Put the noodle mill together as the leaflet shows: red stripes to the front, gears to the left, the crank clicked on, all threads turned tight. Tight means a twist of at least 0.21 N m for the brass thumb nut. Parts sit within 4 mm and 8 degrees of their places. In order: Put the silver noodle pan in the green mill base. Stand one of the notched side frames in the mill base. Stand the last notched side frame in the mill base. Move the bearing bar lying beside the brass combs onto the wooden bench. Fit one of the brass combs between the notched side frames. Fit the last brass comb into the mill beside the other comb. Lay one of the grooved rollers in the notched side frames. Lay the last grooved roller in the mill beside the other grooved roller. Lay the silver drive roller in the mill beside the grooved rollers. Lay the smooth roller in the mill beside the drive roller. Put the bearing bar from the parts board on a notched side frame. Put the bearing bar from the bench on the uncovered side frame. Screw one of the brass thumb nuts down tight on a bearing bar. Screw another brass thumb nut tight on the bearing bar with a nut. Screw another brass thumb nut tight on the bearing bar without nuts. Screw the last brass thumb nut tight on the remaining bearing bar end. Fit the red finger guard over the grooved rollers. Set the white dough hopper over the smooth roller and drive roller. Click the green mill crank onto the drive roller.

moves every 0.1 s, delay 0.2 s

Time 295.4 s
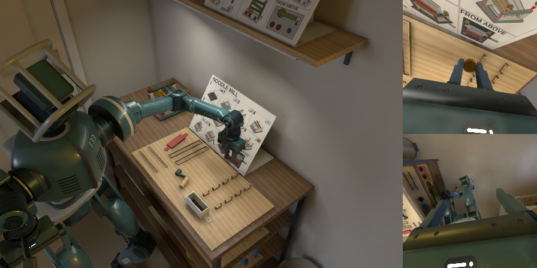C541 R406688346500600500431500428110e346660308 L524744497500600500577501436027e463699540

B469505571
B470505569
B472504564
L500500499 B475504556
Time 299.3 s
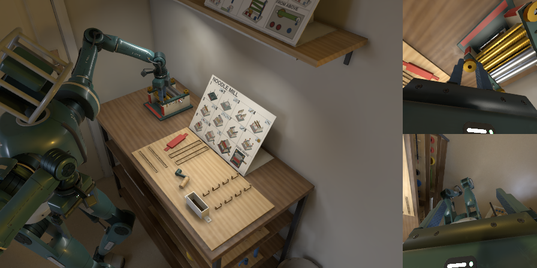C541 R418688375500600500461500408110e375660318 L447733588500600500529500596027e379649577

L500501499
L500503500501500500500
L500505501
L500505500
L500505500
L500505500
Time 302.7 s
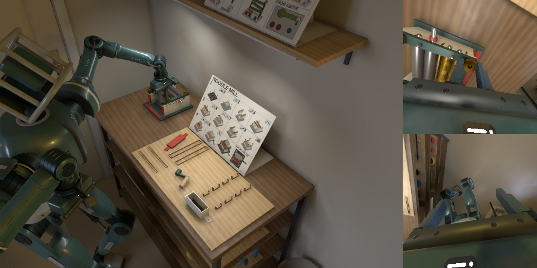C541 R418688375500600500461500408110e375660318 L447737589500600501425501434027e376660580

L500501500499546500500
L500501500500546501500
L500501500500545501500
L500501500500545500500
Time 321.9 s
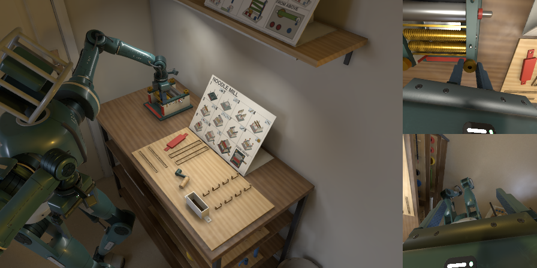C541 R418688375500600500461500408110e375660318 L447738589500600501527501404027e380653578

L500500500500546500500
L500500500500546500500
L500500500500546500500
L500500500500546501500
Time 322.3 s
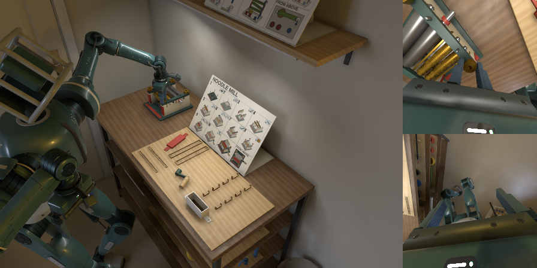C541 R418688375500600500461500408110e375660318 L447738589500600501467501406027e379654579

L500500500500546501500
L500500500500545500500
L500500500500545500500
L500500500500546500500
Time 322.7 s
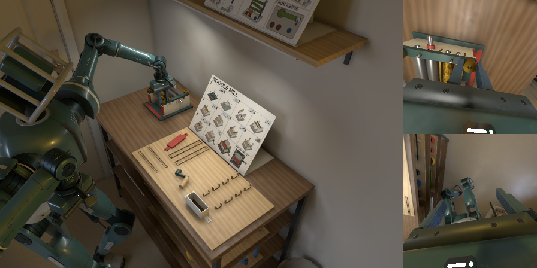C541 R418688375500600500461500408110e375660318 L447738589500600501414500450027e378656580

L500500500500546500500
L500500500500546501500
L500500500500546501500
L500500500500546501500
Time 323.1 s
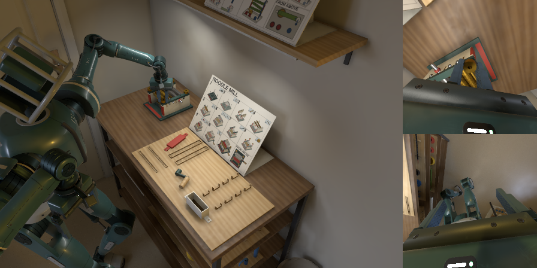C541 R418688375500600500461500408110e375660318 L447738589500600501401500517027e377658580

L500500500500541500500
L501499500500524500500
L501499500500508500500
hold
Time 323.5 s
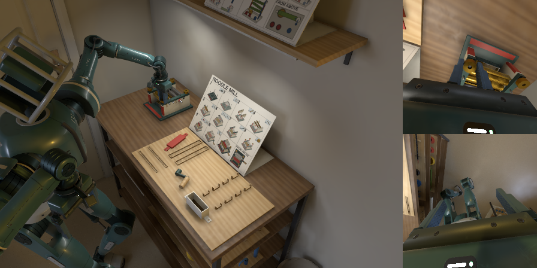C541 R418688375500600500461500408110e375660318 L447738589500600501437499577027e377659580

hold
L501499500500478500510
L501499500500456500508
L500500500500449500500
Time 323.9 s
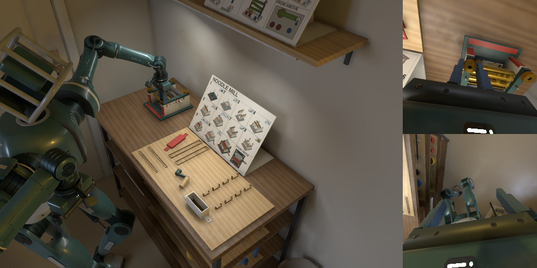C541 R418688375500600500461500408110e375660318 L447738589500600501436499577027e377659580

L499501500500449500500
L500500500500449499500
L500500500500449499500
L500500500500449500500
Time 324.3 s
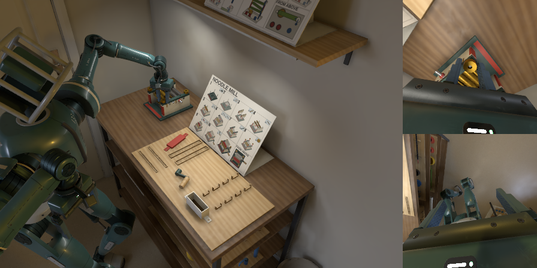C541 R418688375500600500461500408110e375660318 L447738589500600501402500520035e377658580

L500500500500448500500
L500500500500449500500
L500500500500449500500e501497499
L500500500500449500500
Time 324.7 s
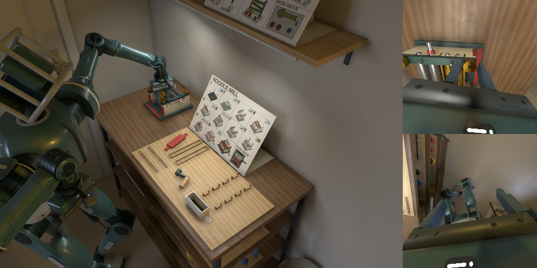C541 R418688375500600500461500408110e375660318 L447738589500600501416500445035e378655579

L500500500500449499500
L500499500501448499500
L500499500500449500500
L500500500500449500500
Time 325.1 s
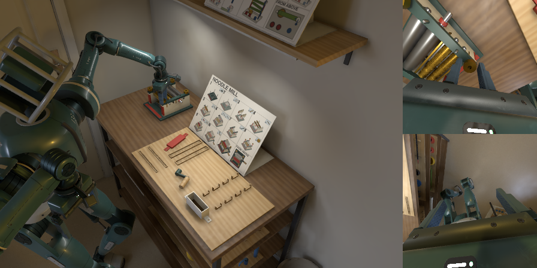C541 R418688375500600500461500408110e375660318 L447738589500600501480501402035e379653578

L500500501500449500500
L500500500500449500500
L500500500500448500500
L500500500500449500500
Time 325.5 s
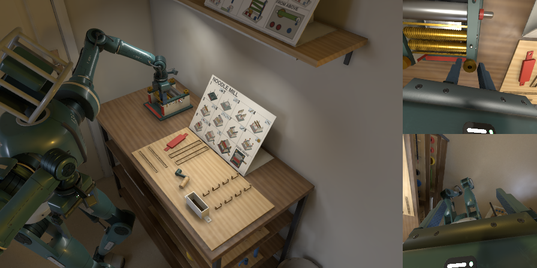C541 R418688375500600500461500408110e375660318 L447738589500600501554501416035e381650577

L500500500500449499500
L499500500500449500500e505492495
L499500500500449500500
L500500500500449500500
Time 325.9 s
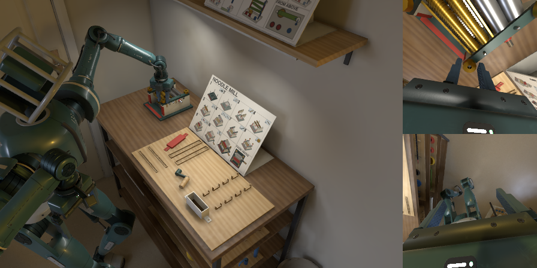C541 R418688375500600500461500408110e375660318 L447738589500600501599500489035e384645574

L500500500500449500500
L500500500500449500500
L500500500500453500500
L500500500500470500500
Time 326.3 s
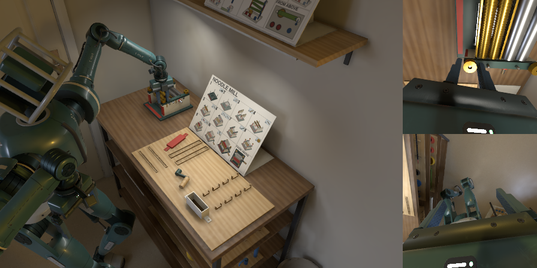C541 R418688375500600500461500408110e375660318 L447738589500600501584500554035e388641572

hold
L500500500500499500500
hold
L500500500500500500481
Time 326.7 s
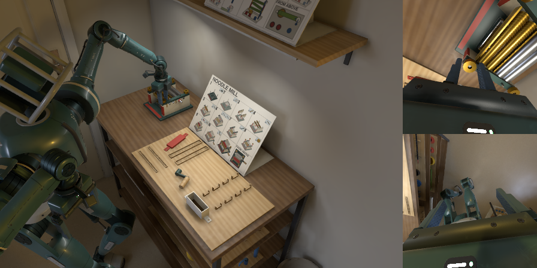C541 R418688375500600500461500408110e375660318 L447738589500600501551500586035e391638569

hold
hold
hold
L500500500500504500500
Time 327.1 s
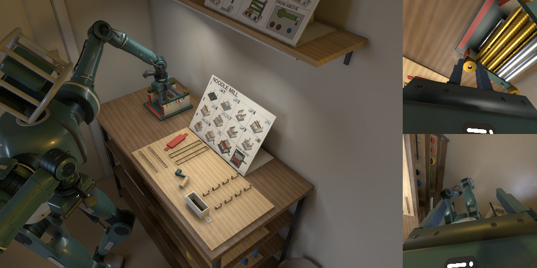C541 R418688375500600500461500408110e375660318 L447738589500600501551500586027e391638569

L500500500500520500500
L500500500500536500500
L500500500500543500500
L500500500500545500500
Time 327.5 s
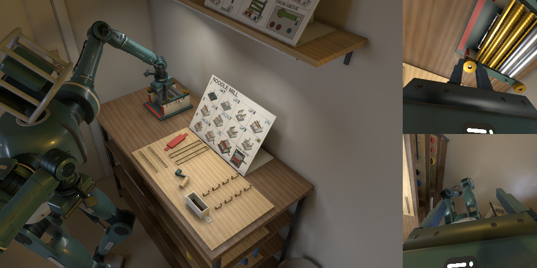C541 R418688375500600500461500408110e375660318 L447738589500600501568500574027e390639570

L500500500500545500500
L500500500500545500500
L500500500500545500500
L500500500500545500500
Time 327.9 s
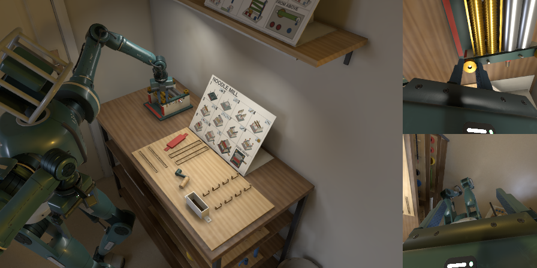C541 R418688375500600500461500408110e375660318 L447738589500600501600500506027e385644574

L500500500500546500500
L500500500500546500500
L500500500500545500500
L500500500500545500500
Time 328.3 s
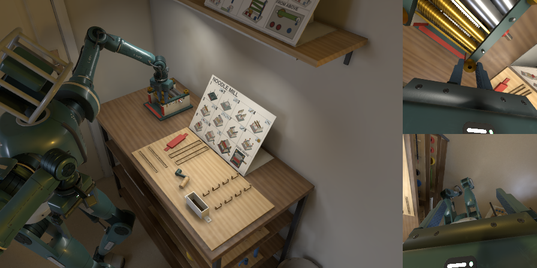C541 R418688375500600500461500408110e375660318 L447738589500600501585500447027e383647576

L500500500500546500500
L500500500500545500500
L500500500500545500500
L500500500500545500500
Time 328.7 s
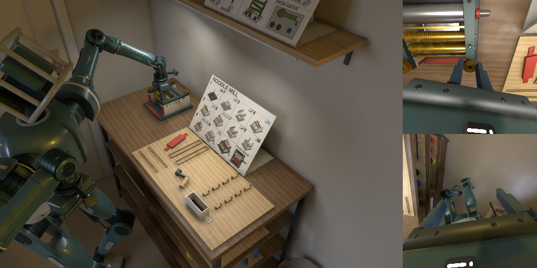C541 R418688375500600500461500408110e375660318 L447738589501600500524500403027e380651578

L500500500500545500500
L500500500500545500500
L500500500500545500500
L500500500500546500500
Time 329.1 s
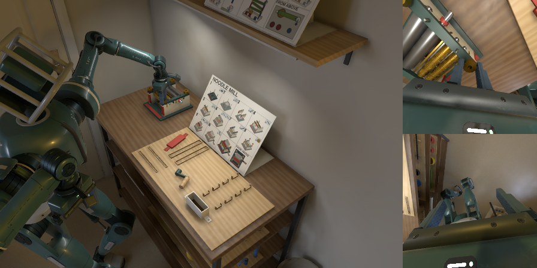C541 R418688375500600500461500408110e375660318 L447738589500600500464500407027e379654579

L500500500500545500500
L500500500500545500500
L500500500500544500500
L500500500500535500500
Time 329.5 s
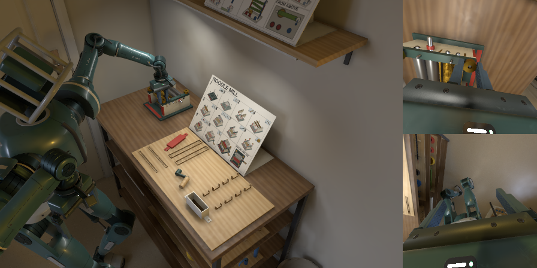C541 R418688375500600500461500408110e375660318 L447738589500600500413500451027e378656579

L500500500501526500500
L500500500501522500500
L500500500500521500500
L500500500500521500500
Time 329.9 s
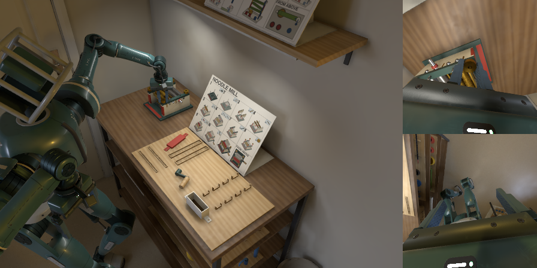C541 R418688375500600500461500408110e375660318 L447738589500600501400500498027e377657580

L500500500500521500500
L500500500500521500500
L500500500500519501500
L500500500500512501500
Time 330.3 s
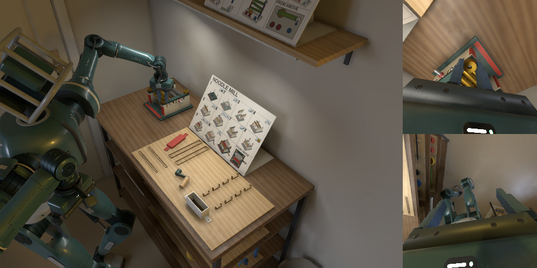C541 R418688375500600500461500408110e375660318 L447738589500600500406500534027e377658580

L500500500500505500500
hold
hold
L500500500500507500500
